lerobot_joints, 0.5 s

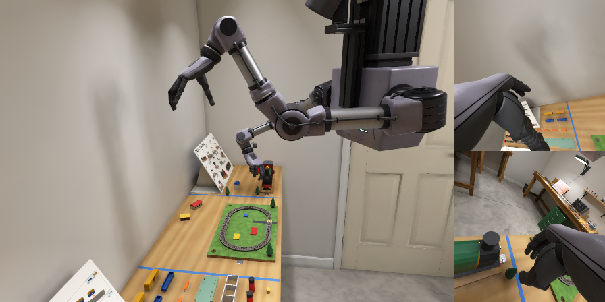R joints -17 67 81 102 -91 -125, 237 -570 974, -1 0 -100, -36 93 0, 34, tips 15 22 124, 23 71 126, 5 71 126, -11 40 66, -27 37 59. L joints 80 -22 71 162 115 -172, 623 -33 1484, 0 0 -100, -100 0 0, 96, tips 15 12 123, 26 -105 124, 5 -106 125, -16 -106 122, -40 -102 103. Torso joints 790. Base. Camera 721 843 1606, -21 -93 -30, -97 23 -5
{"right_j1.pos": -16.9, "right_j2.pos": 67.3, "right_j3.pos": 81.1, "right_j4.pos": 101.7, "right_j5.pos": -90.5, "right_j6.pos": -125.2, "right_grip.pos": 35, "right_thumb_x.pos": 14.7, "right_thumb_y.pos": 22.2, "right_thumb_z.pos": 124.2, "right_index_x.pos": 22.7, "right_index_y.pos": 71.3, "right_index_z.pos": 125.5, "right_middle_x.pos": 5.0, "right_middle_y.pos": 71.0, "right_middle_z.pos": 125.7, "right_ring_x.pos": -11.3, "right_ring_y.pos": 40.1, "right_ring_z.pos": 66.1, "right_little_x.pos": -27.0, "right_little_y.pos": 37.5, "right_little_z.pos": 59.4, "left_j1.pos": 80.0, "left_j2.pos": -22.2, "left_j3.pos": 71.1, "left_j4.pos": 162.2, "left_j5.pos": 115.2, "left_j6.pos": -172.2, "left_grip.pos": 100, "left_thumb_x.pos": 15.0, "left_thumb_y.pos": 12.0, "left_thumb_z.pos": 123.1, "left_index_x.pos": 25.9, "left_index_y.pos": -105.4, "left_index_z.pos": 124.4, "left_middle_x.pos": 5.0, "left_middle_y.pos": -106.2, "left_middle_z.pos": 125.3, "left_ring_x.pos": -16.1, "left_ring_y.pos": -106.3, "left_ring_z.pos": 121.7, "left_little_x.pos": -39.7, "left_little_y.pos": -102.0, "left_little_z.pos": 103.2, "t1.pos": 789.7, "forward.pos": 0.0, "left.pos": 0.0, "turn_left.pos": 0.0}

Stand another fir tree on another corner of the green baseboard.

{"right_j1.pos": -3.3, "right_j2.pos": 50.7, "right_j3.pos": 64.3, "right_j4.pos": 81.7, "right_j5.pos": -96.5, "right_j6.pos": -134.7, "right_grip.pos": 35, "right_thumb_x.pos": 14.8, "right_thumb_y.pos": 22.6, "right_thumb_z.pos": 124.2, "right_index_x.pos": 22.9, "right_index_y.pos": 70.9, "right_index_z.pos": 125.5, "right_middle_x.pos": 5.0, "right_middle_y.pos": 70.6, "right_middle_z.pos": 125.7, "right_ring_x.pos": -11.3, "right_ring_y.pos": 40.1, "right_ring_z.pos": 66.2, "right_little_x.pos": -27.2, "right_little_y.pos": 37.3, "right_little_z.pos": 58.8, "left_j1.pos": 80.0, "left_j2.pos": -22.2, "left_j3.pos": 71.1, "left_j4.pos": 162.2, "left_j5.pos": 115.2, "left_j6.pos": -172.2, "left_grip.pos": 100, "left_thumb_x.pos": 15.0, "left_thumb_y.pos": 11.9, "left_thumb_z.pos": 123.1, "left_index_x.pos": 25.9, "left_index_y.pos": -105.4, "left_index_z.pos": 124.4, "left_middle_x.pos": 5.0, "left_middle_y.pos": -106.2, "left_middle_z.pos": 125.3, "left_ring_x.pos": -16.1, "left_ring_y.pos": -106.3, "left_ring_z.pos": 121.7, "left_little_x.pos": -39.7, "left_little_y.pos": -102.0, "left_little_z.pos": 103.2, "t1.pos": 789.8, "forward.pos": 0.0, "left.pos": -0.2, "turn_left.pos": 0.0}
